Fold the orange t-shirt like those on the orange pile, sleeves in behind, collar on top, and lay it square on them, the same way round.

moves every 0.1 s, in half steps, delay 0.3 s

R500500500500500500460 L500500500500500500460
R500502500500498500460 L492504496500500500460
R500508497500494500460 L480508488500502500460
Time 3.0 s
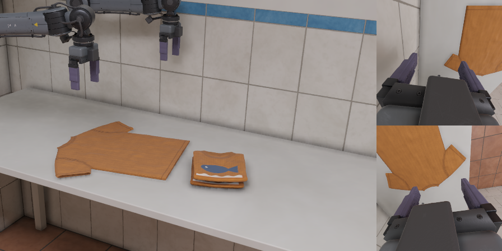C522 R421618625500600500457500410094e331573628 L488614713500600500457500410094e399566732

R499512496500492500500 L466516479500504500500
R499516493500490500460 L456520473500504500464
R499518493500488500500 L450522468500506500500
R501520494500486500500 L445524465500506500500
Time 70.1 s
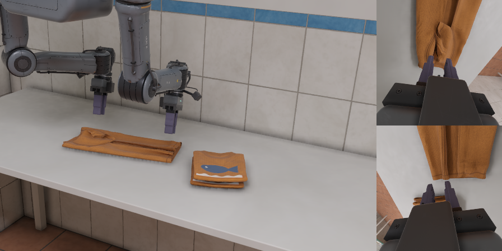C522 R490662640493596472525529592026e467600571 L423661676492596473475472407026e363601636

R497474500512500496500e493502472 L504480499512500496500
R497486500e493500485 L502490499
hold
L501498502
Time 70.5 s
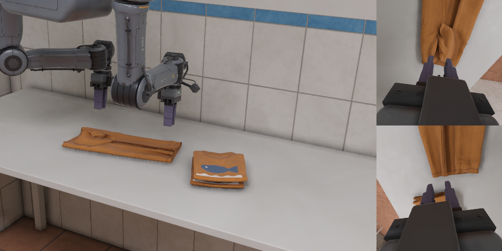C522 R489655640496598483525518595026e464601564 L424655675495598483474483405026e357600637

hold
R500500500501500502500 L500500500
B499503495
R500500500500500500500 B499509486
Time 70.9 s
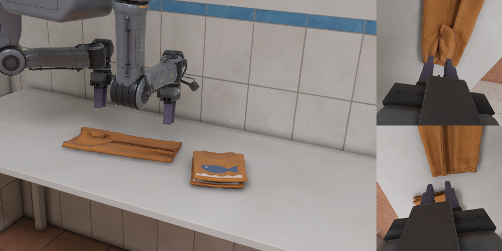C522 R489655640496598483525517595026e464601564 L424655675495599484474483405026e357600637

B498515477
R497500502 B498520468
B497525459
B497530451
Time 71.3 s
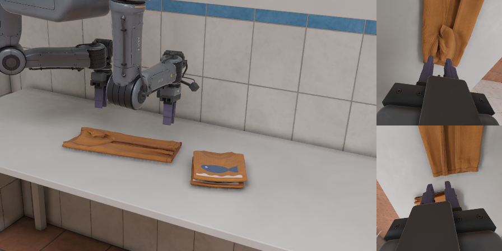C522 R488655638495599484529517594026e460601563 L424655677495599484471483406026e356600641

B497535444
B497539437
B497542432
B497545428
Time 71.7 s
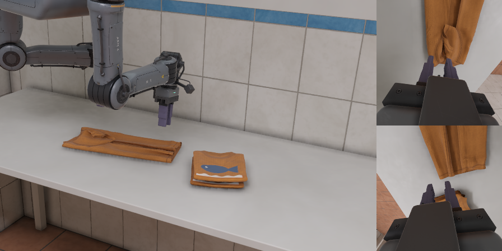C522 R484655634492599485543517589026e445601564 L426655681492599485457483411026e354600656

B496547424
B496548422
B497549421
B497549422
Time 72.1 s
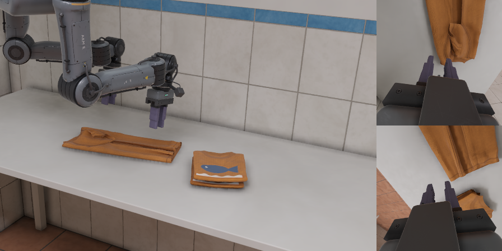C522 R477655628489599487561517577026e423601569 L431655687489599487439483423026e355600678

B497548423
B497546426
B497543429
B497540434
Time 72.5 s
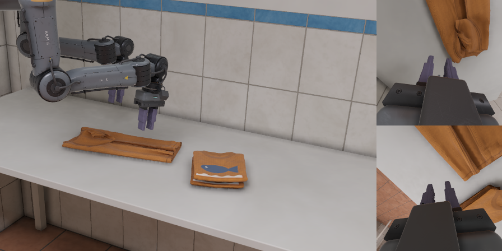C522 R468655624486599490578517560026e401601580 L437655692486599490422483440026e361600702

B497537440
B497533447
B497528454
B497523462
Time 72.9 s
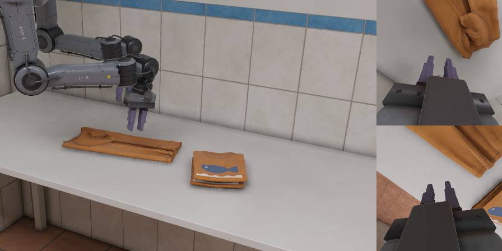C522 R459655622484599493589517543026e385601592 L444655695484599493411483458026e372600721

B498518471
B498512480
B499506490
hold
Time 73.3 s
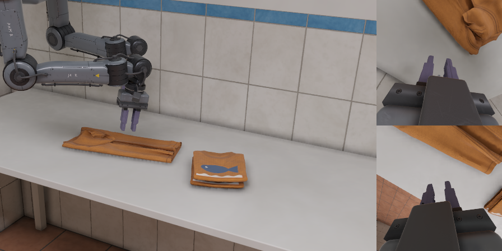C522 R454655622484599495593517532026e377601602 L448655697484599495407483469026e379600731

hold
hold
hold
hold
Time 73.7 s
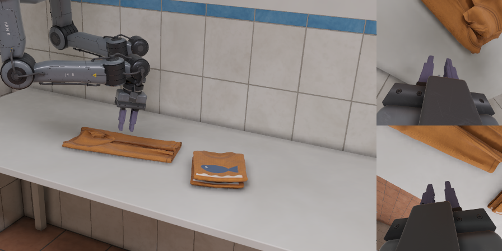C522 R454655622484599495594517530026e376601603 L448655696484599495406483470026e380600732

Le486502488
Le472502477
Le468502472
Le471500472
Le475500471
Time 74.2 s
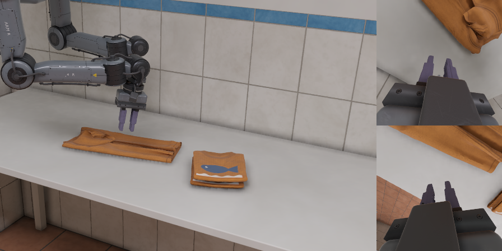C522 R454655622484599495594517530026e376601603 L448655697483598495406483470026e377600729

Le477500470
Le479500470
Le482498471
Le487498470
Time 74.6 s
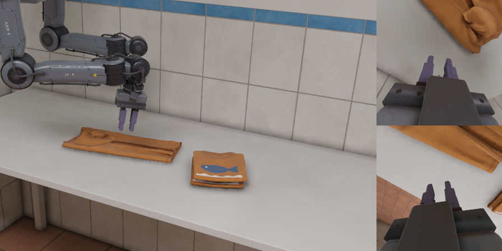C522 R454655622484599495594517530026e376601603 L448655697483598495406483470026e371600723

Le489498470
Le491498469
Le494496467
R503500500500502500514 L508500497500502500514
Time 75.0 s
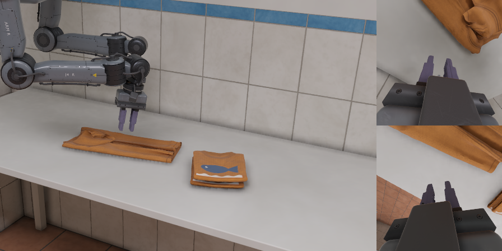C522 R454655622484599495594517530026e376601603 L448655697484599495406483470026e368600716

R508500501502504499500 L518500491499504498500
R515500503503506498500 L529500485498506497500
R518500504502508496500 L535502480498508497500
R521502501502510496500 L540502476498510497500
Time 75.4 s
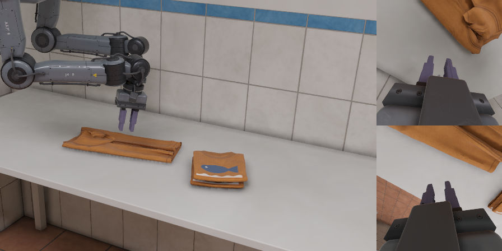C522 R454655622484599496594517528030e376601603 L450655696484599495406483472026e369600712

R524504502503512498500 L545502473498510497500
R525504503503512498500 L548504470498512497500
R526504505502514496500 L551506471496514495500
R528508506504514495500 L552508469496514495500
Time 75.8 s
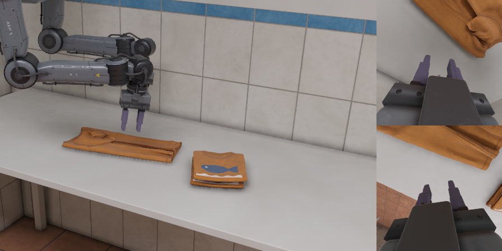C522 R459656623486599499597514522040e379600604 L459655691486599494403485479040e378600710

R531510507504514495500 L553510467496514495500
R533512507504516495500 L551510465496514495500
R535514509504516495500 L550512463495514494500
R532516508504516495500 L546516464495516494500
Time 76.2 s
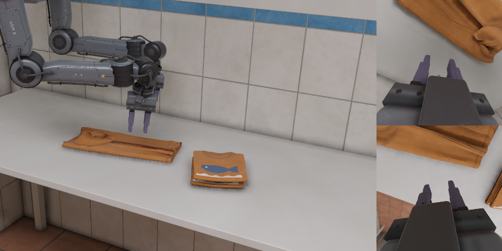C522 R465657624489599502599511511040e383600605 L470657684488599493401487490040e389600707

R532516508505516494500 L544518466495516494500
R533518510505516494500 L541520465496516495500
R531520511505516496500 L538520468496516495500
R531522511505516496500 L535520467495514494500
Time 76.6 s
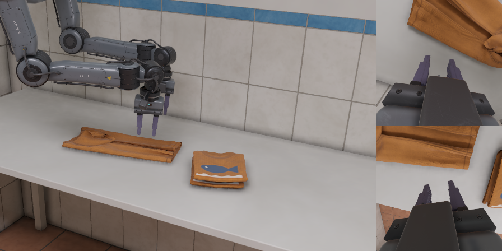C522 R473661626494600507600506499040e388599606 L481661676491599491400491502040e399598705

R529522511504516495500 L529522469495512494500
R526522510504514495500 L526522472496512495500
R526522510502512496500 L523522474498512497500
R523520510502512496500 L520520477498512494500
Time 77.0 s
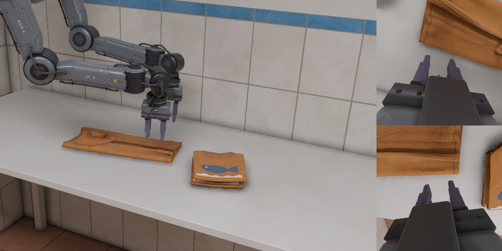C522 R479665629498599510599503487040e392598607 L489665669494599489401495513040e408595703

R519518508502510496500 L515518481496510495500
R515518506503508498500 L509518483498508497500
R515514506503508498500 L509514485499506498500
R511510504 L508510491499504498500
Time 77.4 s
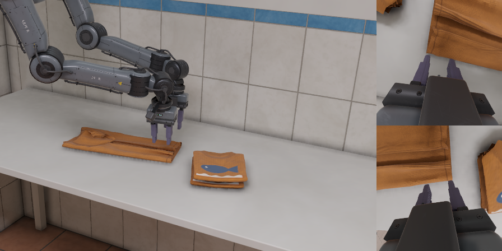C522 R485670631502599512598501478040e397596608 L493670664496599487402499522040e415593702

hold
hold
R500500500
L500500500
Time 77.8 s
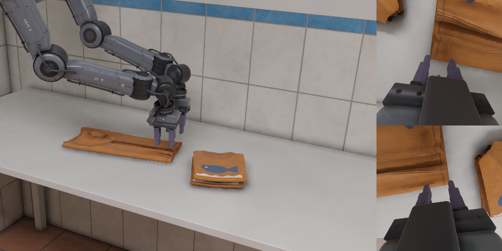C522 R487672632503599514597500474040e399596609 L495673661496599487403500525040e417591702

R500502500 L500504500
R500510500 L499510498
R500516500 L500514500
R502520499 L502518499
R502524499 L500524500500502500500
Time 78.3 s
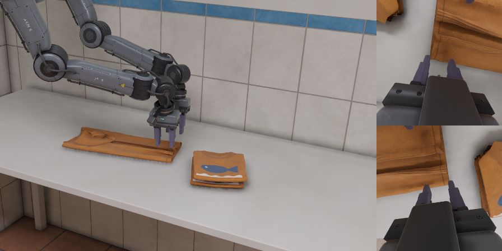C522 R487673632503599514597500475040e399595608 L495673661496599487403500525040e418591702

R500526500499502498500 L500528500
R500526500 L500528500
R499526498500500500500 L500524500
R502522499 L499520498
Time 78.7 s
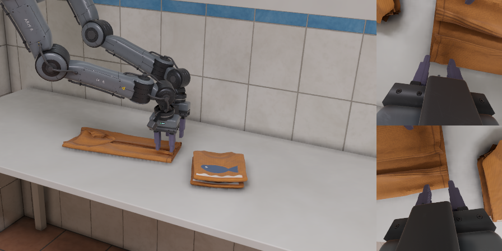C522 R487678631503599513597500474040e401595608 L495678661496599487403500526040e420590702

R502516499 L500516500
R500510500 L498512501
hold
hold
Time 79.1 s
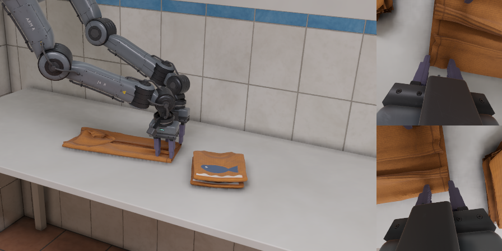C522 R487683631504599513597500474040e403594608 L495683661496599487403500526040e423588701

hold
R500502500
R500504500 L500502500
R500504500 L500506500
R501504502 L502506499
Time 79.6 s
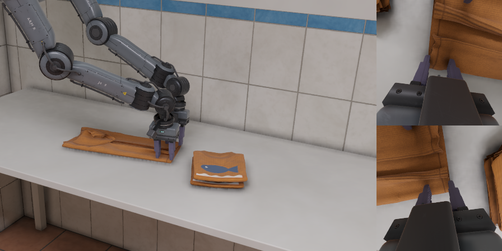C522 R487684631504599513597500474040e403594608 L495684661496599487403500526040e423588701

R501504502 L500506497
R500504500 L500504497
L500504500
R500502500 L500506500
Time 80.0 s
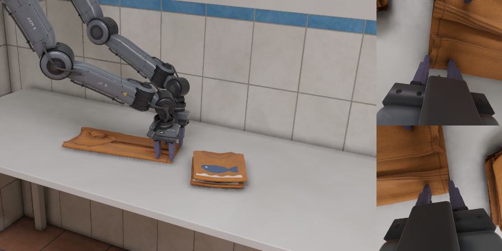C522 R487685632504599513597500474040e404594608 L495685661496599487403500526040e425587701

R500504500 L499508498
hold
R498504501
hold
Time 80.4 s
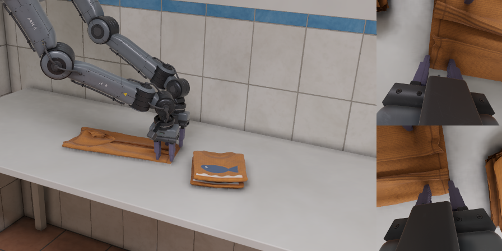C522 R487686632504599513597500474040e404593608 L495686661496599487403500526040e426586700

R500504500
hold
hold
R497504500
hold
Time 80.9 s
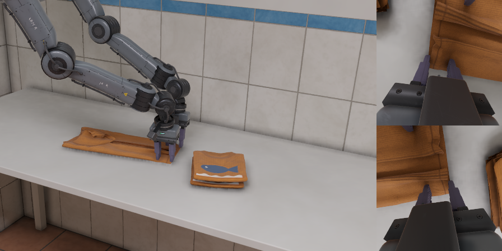C522 R487686632504599513597500474040e405593608 L495686661496599487403500526040e426586700

hold
R496504501500500500490 L496506501499500498490
R491506502500500500490 L491506502499500498490
R490506503502500499490 L487506503500500500490
R485506504500500500490 L485506504500500500490
R484508502500500500490 L485506504500500500490
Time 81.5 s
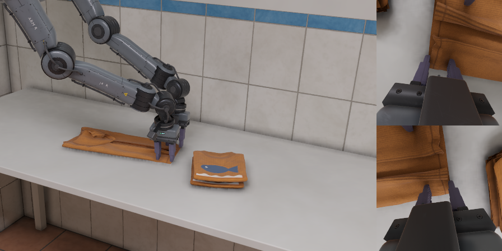C522 R487686632504599513597500474038e404593608 L495686661497599487403500526035e425587701

R484508505500500500490 L484508505498500501490
R482508504501500502490 L485508504500500500490
R484508502501500502490 L484508505500500500490
R487508503500500500490 L485508504500500500494
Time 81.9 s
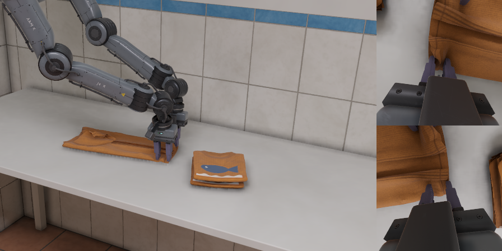C522 R485686632504599513597499474021e402595608 L493686661496599486403500526020e422589701

R491508502500500500494 L488510504500500500495
R493508501500500500495
R493508501 L492508503
hold
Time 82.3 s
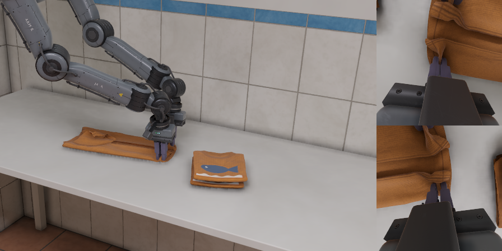C522 R484686633504599513597499474006e400595608 L491686662497599487404501526005e419590702

L492508503500500503490
R493506501501500502490
hold
L492508503500498500500
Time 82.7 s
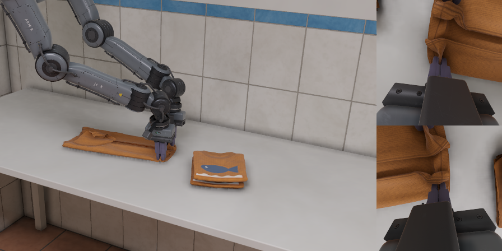C522 R484686633505599513597499474006e400595608 L491686662497599486404500527005e419590702

hold
hold
hold
hold
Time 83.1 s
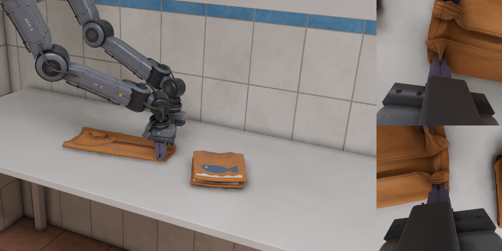C522 R484686633504599514597499474005e400595608 L491686662497599486403501526005e419590702

R493494501500500500500 L492496503500500500500
R492482499499500498500 L492484503
R493474501 L492474503500500497500
R496468501499500498500 L497466502
R494464502499500496500 L494466502499500498500
R490466503499500496500 L490466503498500497500
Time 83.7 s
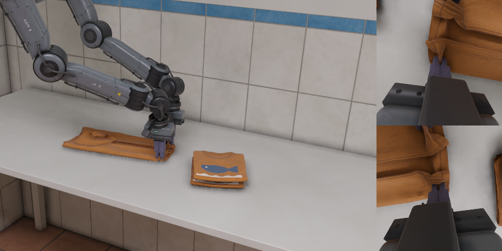C522 R482683633505599513596499474005e396596608 L490684662497599486403501526005e415593704

R485464504499500496500 L485464504499500496500
R484462505499500496500 L484462505499500496500
R479462506498498497500 L481462505499500496500
R476460506499498496500 L476462506499500496500
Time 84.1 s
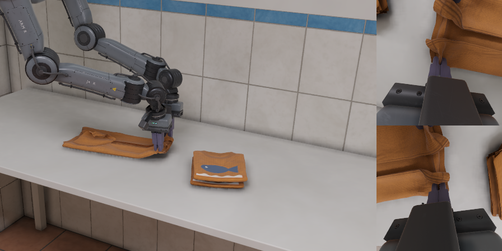C522 R481675634508599513596496474005e390598607 L488676663500599485404504526005e408596705

R475460507498500494500 L473460508498500494500
R469462509498500494500 L469460509498498494500
R463462511498500494500 L465462510498500494500
R460462511498500494500 L460462511499500493500
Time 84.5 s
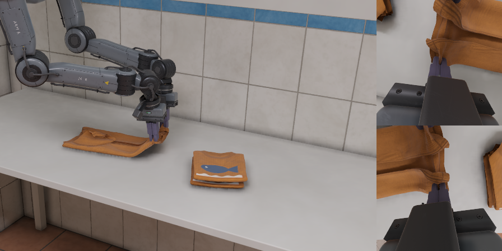C522 R476666635512599512596492474005e382600605 L483667664504599484404508526005e398599707

R457464510498500491500 L457464513499500493500
R453466514498500491500 L453466514497500492500
R447468513497500492500 L447468513497500492500
R445470515497500492500 L445470515498500491500
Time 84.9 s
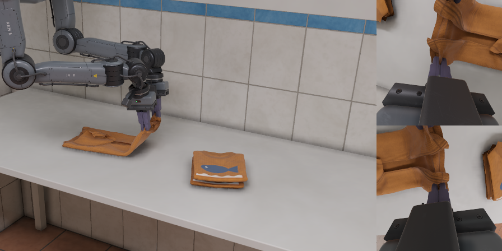C522 R468657637517598510596486474005e372601599 L475658666509598483404514526005e385600709

R444472516497500490500 L444472516497500490500
R442476517497500490500 L441474515497500490500
R439480517498498491500 L437480516498500491500
R438482518498498491500 L438484518497500490500
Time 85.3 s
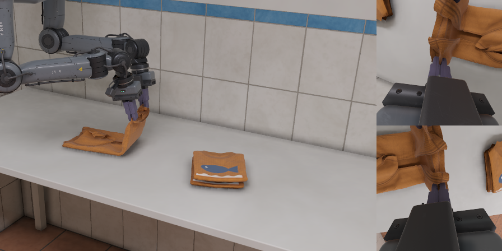C522 R456650640524597508594479474005e366600585 L463650669516597481406520526005e370600715

R435488520497500490500 L436488519497500490500
R435492520497500490500 L436492519497500490500e460472605
R436498519498500491500 L438496518497500490500e482464623
R433502522498500491500 L437500516497500490500e513454637
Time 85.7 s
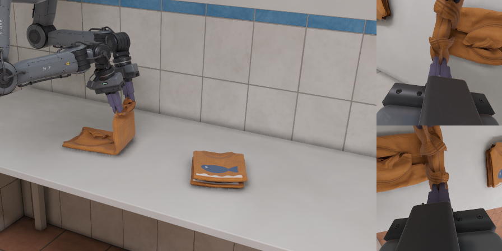C522 R442646644531595506593471475005e376595564 L449646673524595480407528525005e357596731

R435506520498500491500 L437506516497500490500e537448636
R442510517497498492500e611462528 L441510518497500490500e541452608
R439516517497498492500e589474550 L441516518495500491500e523462571
R442518517497500492500 L442520517498500491500
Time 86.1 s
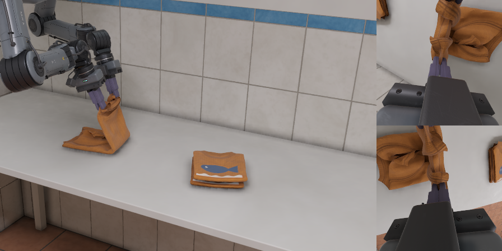C522 R427646648539592504590463475005e406583558 L434645677531592478410536524005e358587760

R448520518497500492500 L448522518498500491500
R449524517497500492500 L452524517498500491500
R455528514497500492500 L455526514498500491500
R460530511497500492500 L459528512498500491500
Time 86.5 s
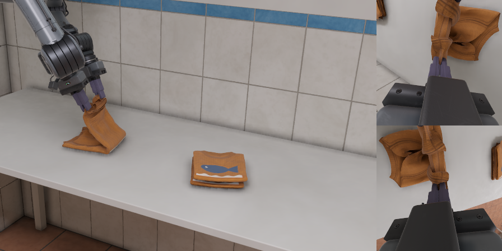C522 R414649651545589502587457476005e423579571 L422649680537590475413543524005e360580771

R463532511498498491500 L463532511498498491500
R467532510499498493500 L467534510498498494500
R472532509498500494500 L473534508498500494500
R475534507e477520526 L476534506498500494500
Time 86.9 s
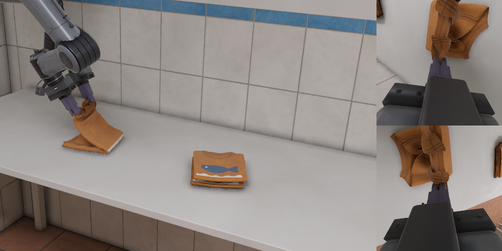C522 R404656653550586501584451477005e427580586 L412655683543586474416549523005e355576773

R478536504498500497500e475518517 L478534504499500496500
R481536502499500496500e480516520 L482534504499500496500
R485534504499500496500 L486534505499500496500
R489532506498500497500 L488534504499500496500
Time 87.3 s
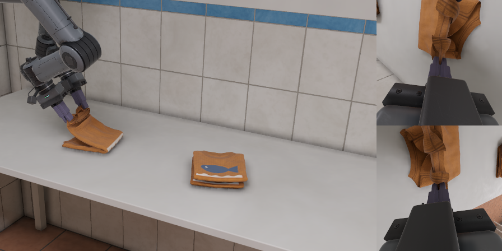C522 R398663655554584500582447478005e423584593 L406663685547584473418553522005e352576772

R491532502498500497500 L491532502
R493532501 L494530499500500497500
R496530501500500497500 L498528501499500496500
R497526500 L497526502
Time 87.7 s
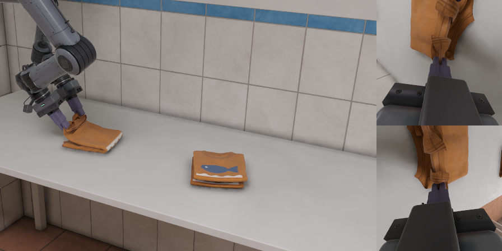C522 R395671656557582499580444479005e419587598 L403670686549583473420555522005e351577770

R500514500 L498516501
R500504500
hold
R500500500
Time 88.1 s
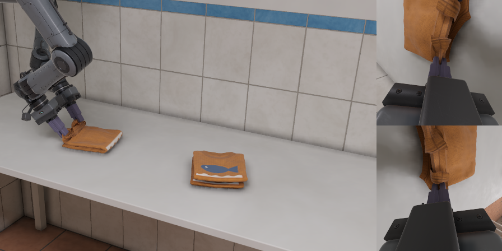C522 R394677656558581499579443479005e417588600 L402676686551581472421557521005e351579768

R500500500499500498500
hold
hold
hold
